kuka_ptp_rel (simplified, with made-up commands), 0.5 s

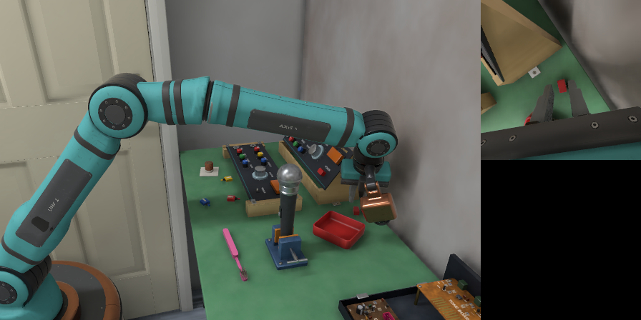R joints -3 33 69 20 76 94, 978 126 51, 3 34 -94, 99 -10 0, 24. Camera 730 -729 571, -7 90 -44, 100 7 -1

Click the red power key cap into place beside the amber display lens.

PTP_REL {A1 -0.09, A2 0.07, A3 0.20, A4 0.02, A5 -0.27, A6 -0.01}
